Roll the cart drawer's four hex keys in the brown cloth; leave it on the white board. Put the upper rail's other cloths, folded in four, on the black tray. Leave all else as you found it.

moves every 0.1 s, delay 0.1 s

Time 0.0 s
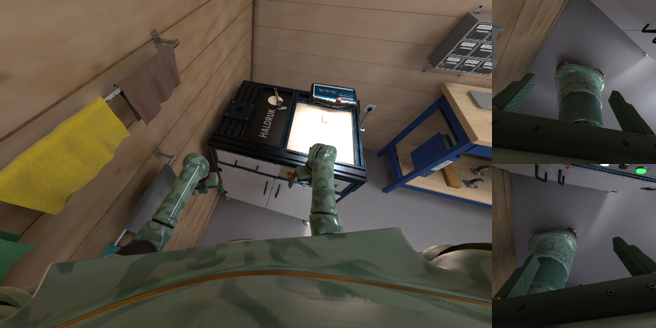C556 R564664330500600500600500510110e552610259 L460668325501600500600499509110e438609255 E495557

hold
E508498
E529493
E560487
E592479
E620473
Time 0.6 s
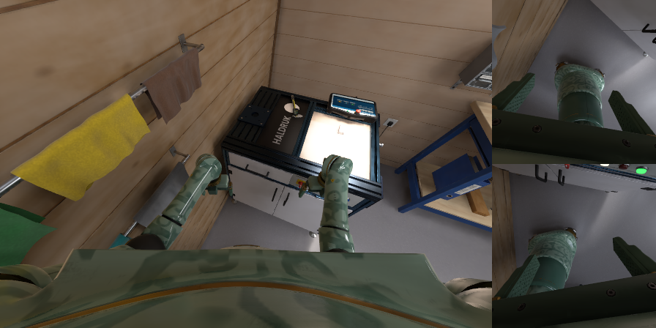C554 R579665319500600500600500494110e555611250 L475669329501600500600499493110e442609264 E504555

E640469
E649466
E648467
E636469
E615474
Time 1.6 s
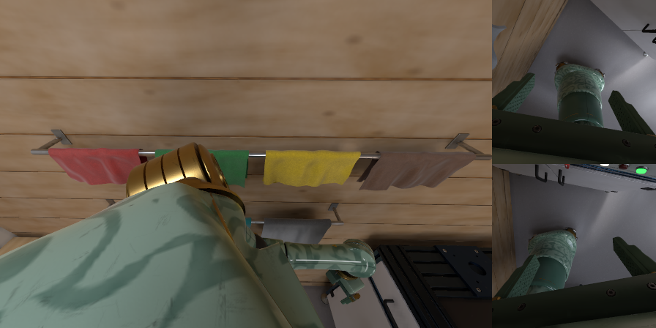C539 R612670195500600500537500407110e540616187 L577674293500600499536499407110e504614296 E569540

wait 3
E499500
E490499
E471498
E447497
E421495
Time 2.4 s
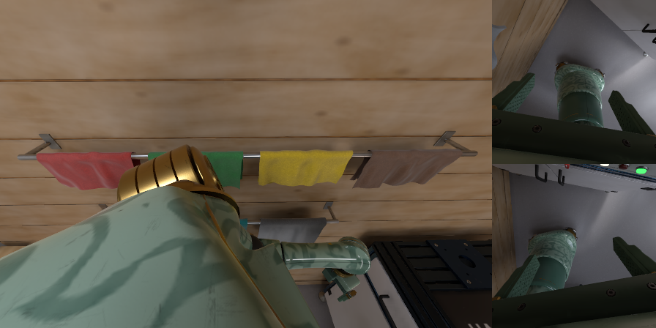C539 R614670202500600500543500410110e543616190 L573674298500600499542499409110e500614296 E565540

E397493
E375492
E357491
E342490
E332490
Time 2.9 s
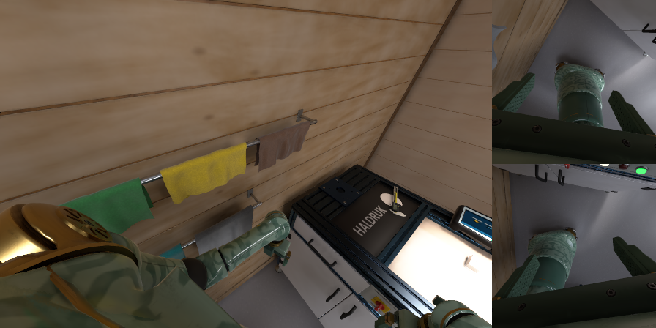C537 R608671274500600500588500452110e558617221 L518675327501600500588499452110e461615282 E529538

E326489
E325489
E328489
E337490
E349491
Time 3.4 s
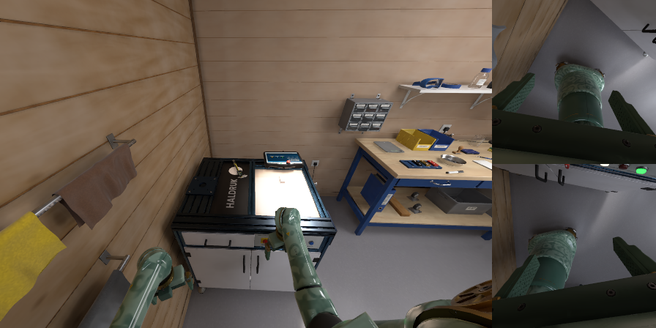C533 R526672341500600500590500544110e540618270 L431676299501600500590499543110e434616227 E474534

E367492
E387493
E411494
E437496
E464498
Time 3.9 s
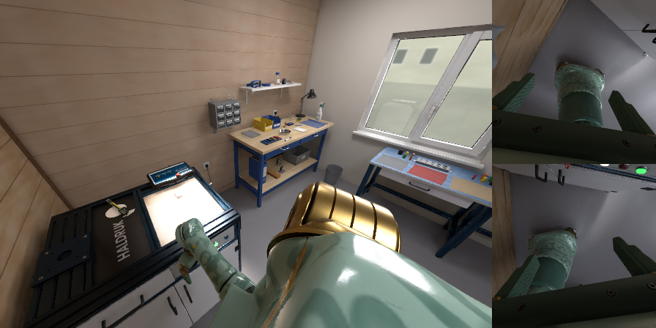C531 R451673333500600500544500590110e506619285 L402677241500600501544499590110e449617185 E436532

hold
hold
hold
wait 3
E498498
E482488
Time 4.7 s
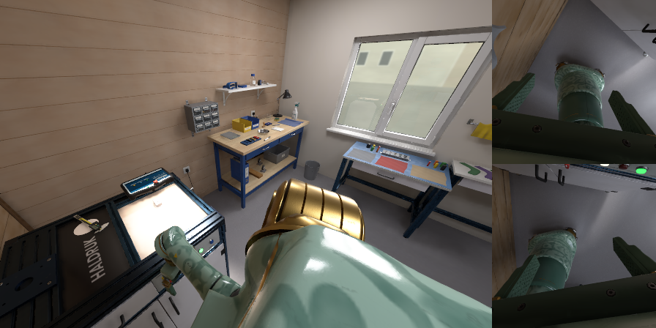C531 R442673328500600500536500593110e501619285 L401677232500600501536499593110e453617181 E431532

E458472
E437458
E436457
E455470
hold
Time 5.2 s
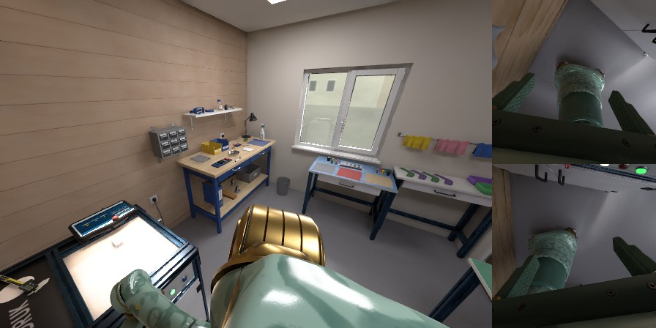C522 R422677312500600500514500599110e488622283 L403680209500600501515499599110e464621171 E419523

hold
hold
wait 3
E501500
E511501
E529502
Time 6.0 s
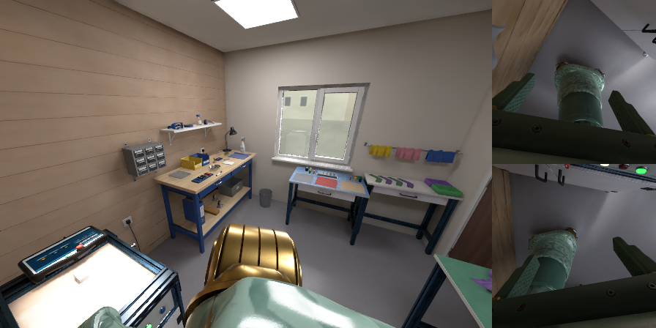C519 R415678305500600500506500600110e484624281 L404682201500600501507499600110e469622168 E414520

E553503
E578505
E603506
E625508
E643509
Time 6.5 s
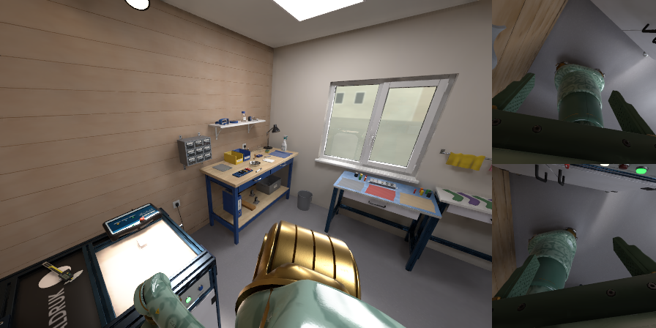C520 R443677327500600500537500593110e501623284 L401681232500600501537499593110e453621180 E432521

E658510
E668510
E674511
E675511
E672511
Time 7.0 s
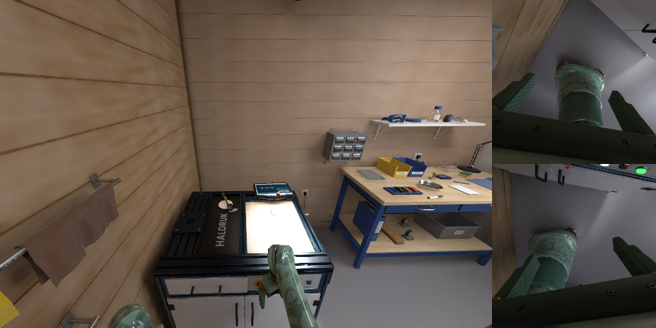C524 R540676336500600500594500533110e545622264 L440680306501600500595499532110e434620233 E481524

E663510
E650509
E633508
E613507
E589505
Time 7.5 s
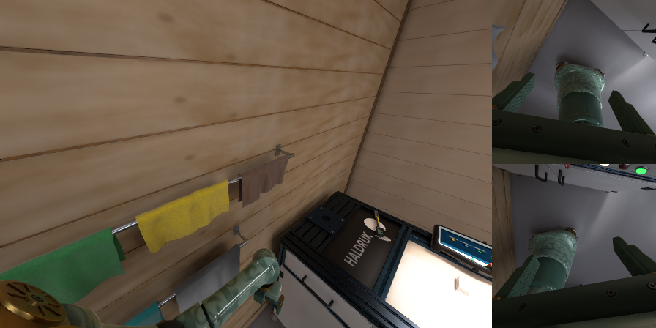C527 R610675267500600500585500448110e557621217 L523679324501600500585499448110e464619283 E532527

E563504
E536502
hold
hold
hold
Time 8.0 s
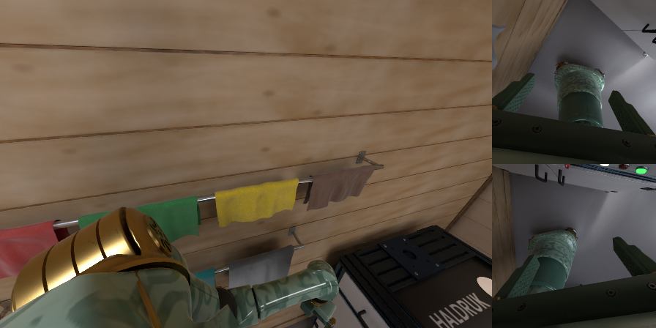C528 R617674229500600500564500423110e551620199 L554678312501600499563499422110e484618292 E551529

hold
hold
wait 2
Re504501492
Re508502484
Re507502484
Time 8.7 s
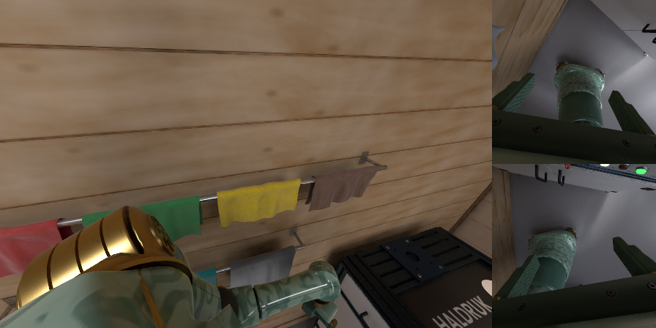C528 R617674227500600500563500422110e551620197 L555678311500600499562499422110e485618292 E552529

hold
hold
hold
B499500502
B498498509
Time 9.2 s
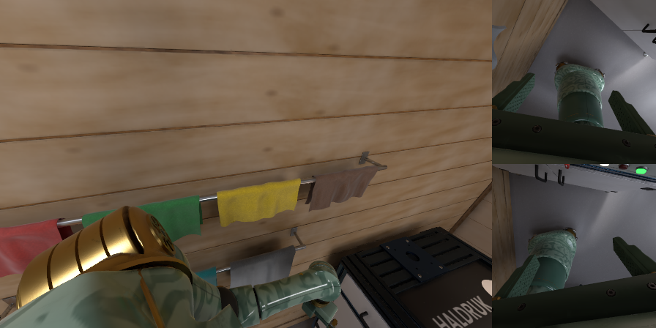C528 R617674227500600500563500422110e553621193 L555678311500600499562499422110e485618292 E552529

B495496518
B493494527
R499499499 B491493535
B489491543
B487489551
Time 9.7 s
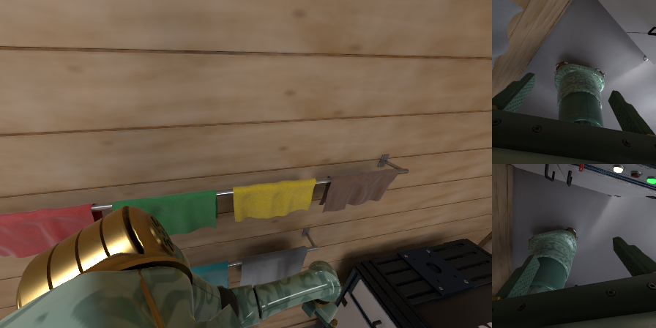C528 R617674227500600500563500422110e553621193 L555678311500600499562499422110e486618293 E552529

B485487558
B483486564
B482485569
B481484573
B481483576
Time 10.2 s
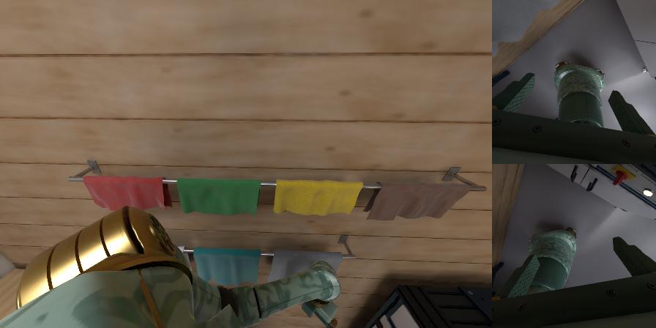C528 R617674227500600500563500422110e553621193 L555678311501600499562499422110e487618294 E552529

B480483579
B480482580
B480482580
B480483579
B480483577
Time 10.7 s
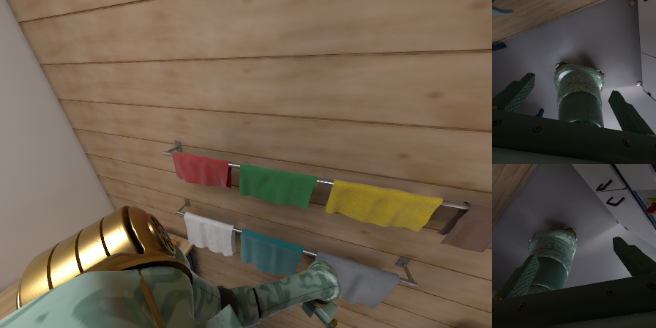C528 R617674227500600500563500422110e553621193 L555678311501600499562499422110e487618294 E552529

B481484574
B482485570
B483485565
B485487560
B486489553
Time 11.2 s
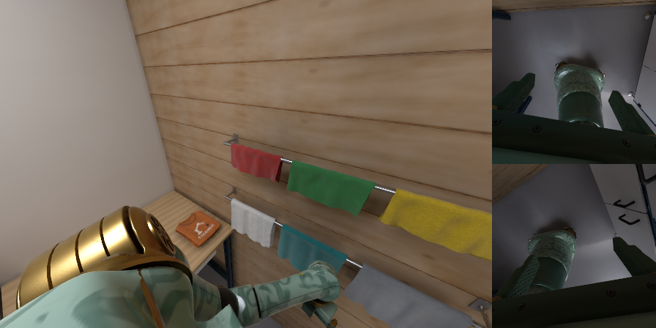C528 R617674227500600500563500422110e553621193 L555678311501600499562499422110e487618294 E552529

B488490546
B490492538
B492494529
B494495521
B497497512
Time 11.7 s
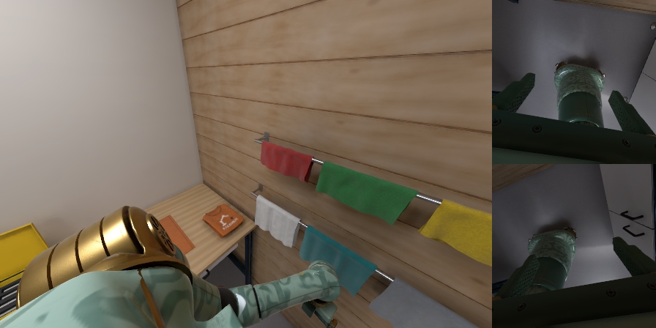C528 R617674227500600500563500422110e553621193 L555678311501600499562499422110e486618293 E552529

hold
hold
hold
hold
hold
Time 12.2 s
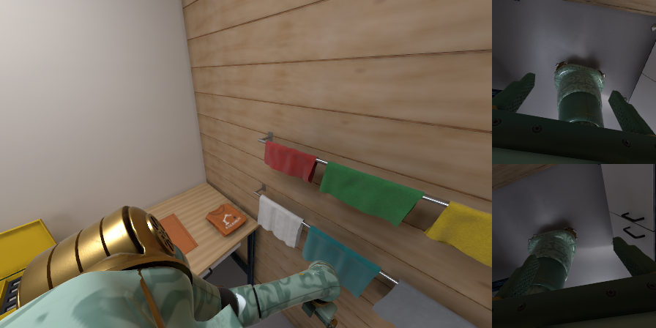C528 R617674227500600500563500422110e553621193 L555678311500600499562499422110e485618292 E552529

E506500
E527498
E558495
E588493
E604492
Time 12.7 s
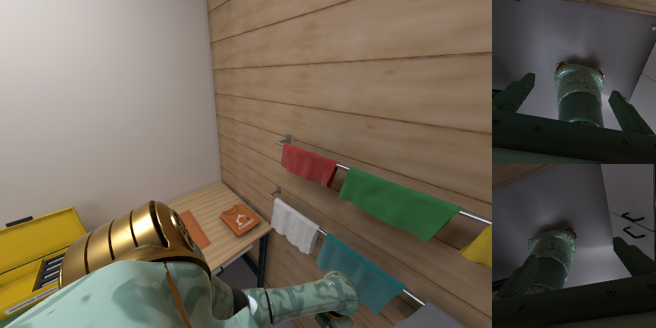C527 R616675210500600500550500414110e547621186 L567678302500600499550499413110e494619294 E560528

E601492
E579493
hold
hold
hold
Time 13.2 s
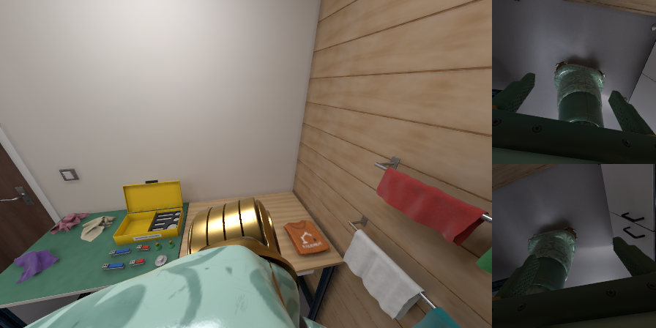C525 R598675163500600500509500400110e526622170 L592679267500600499509499400110e523620290 E585526

hold
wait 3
E497501
E484502
E463504
E437506
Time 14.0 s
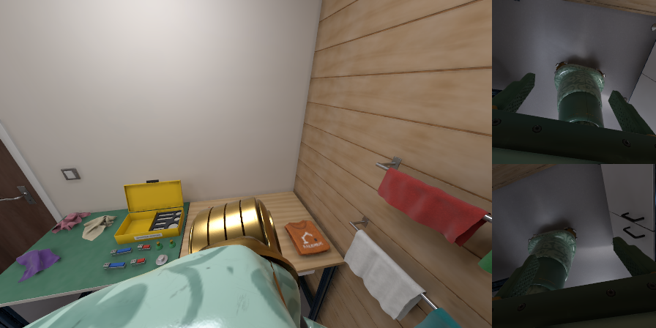C525 R599675165500600500511500401110e527622170 L592679269500600499511499401110e522619291 E584526

E411508
E387510
E366511
E349513
E336514
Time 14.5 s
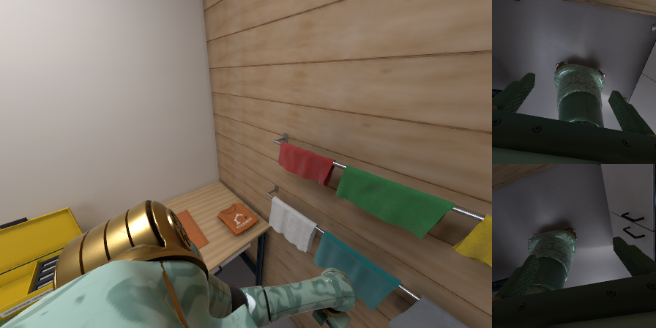C528 R617674227500600500562500422110e553621193 L555678311500600499562499422110e485618292 E552529

E329515
E327515
E330515
E338515
E351514
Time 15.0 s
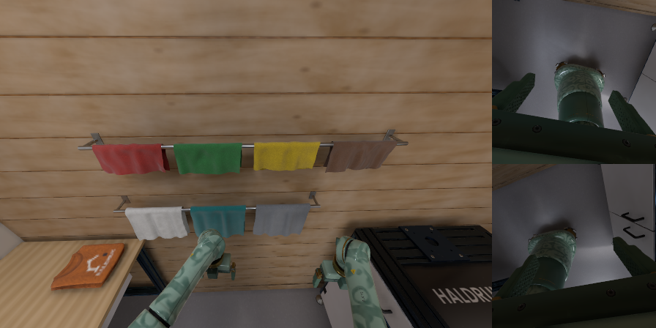C533 R570672321500600500600500504110e559619250 L466676322501600500600499503110e439617254 E498534

E369512
E391509
E416507
E443505
hold
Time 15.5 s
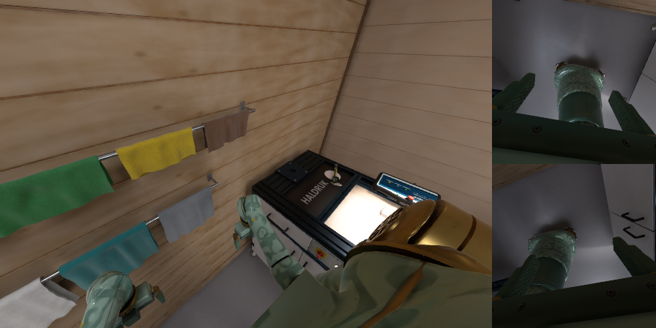C536 R500671344500600500578500563110e535618281 L417675282501600500578499563110e436615212 E461537

hold
hold
hold
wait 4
R501499501501499499500
R503499504504496497500
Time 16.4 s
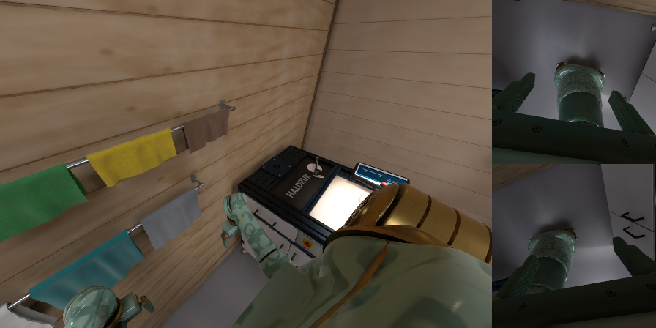C537 R492671344500600500573500569110e531617283 L413675276500600501573499568110e437615208 E457537

R505499507507492495500
R507497510510489492500
R508494514513486490500
R508492517516483488500
R506488519518479486500
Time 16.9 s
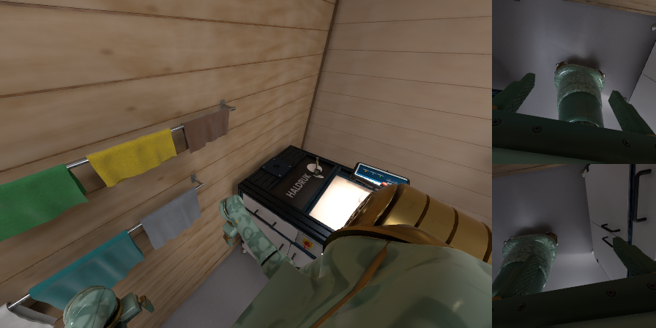C537 R495670349511598516559481578110e533618283 L413675276501600501573499568110e437615208 E457537

R501482519520475483500
R496477518523472481500
R489471515525468479500
R480465510527465477500
R470456505531462475500
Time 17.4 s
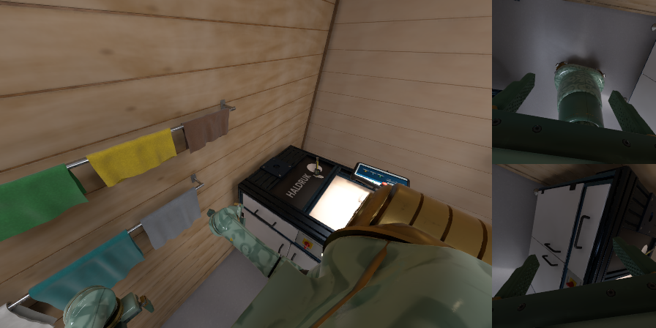C537 R494659359520576561503437577110e540619281 L413675276501600500573499568110e437615207 E457537

R463444502537461472500
R459433501542463472500e519499504
R458426499545468472500e513498506
R457423492547472472500e510498510
R454427481549475470500e509497512
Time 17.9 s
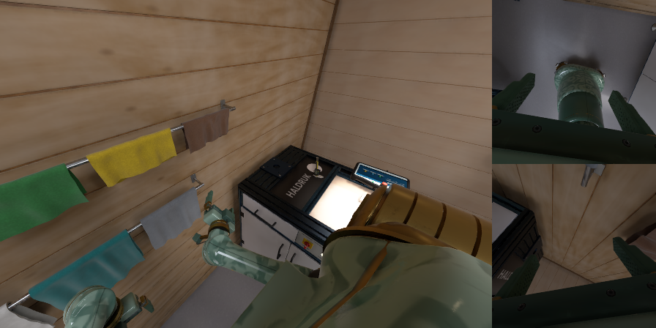C537 R473626360486511598432427499110e549618283 L413675276501600501573499568110e437615208 E457537

R451437466552477467500e508497514
R449452452553478465500e508496515
R450473442553480462500e508496515
R454496438554483460500e509495516
R461518440556486459500e509494517
